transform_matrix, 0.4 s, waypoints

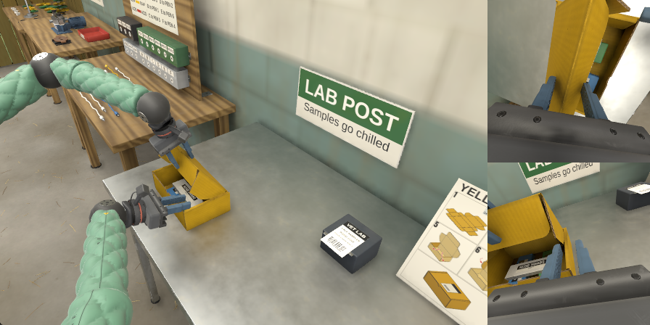R 803 12 130, 95 19 -25, 19 -98 -3, 24. L 843 159 172, 30 7 -95, -93 -21 -30, 44. Base. Camera 698 -720 787, 30 75 -59, 93 -38 -1
right matrix: 0.248 0.186 0.951 0.803 0.017 -0.982 0.188 0.012 0.969 -0.031 -0.247 0.130; gripper: 0.024
left matrix: 0.221 -0.929 0.297 0.843 -0.975 -0.211 0.066 0.159 0.001 -0.305 -0.952 0.172; gripper: 0.044
base: 0.000 0.000 0.000

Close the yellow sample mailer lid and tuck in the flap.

right matrix: 0.248 0.186 0.951 0.802 0.016 -0.982 0.188 -0.018 0.969 -0.031 -0.247 0.137
left matrix: 0.221 -0.878 0.425 0.825 -0.975 -0.198 0.098 0.154 -0.002 -0.436 -0.900 0.153; gripper: 0.047
base: 0.000 0.000 0.001
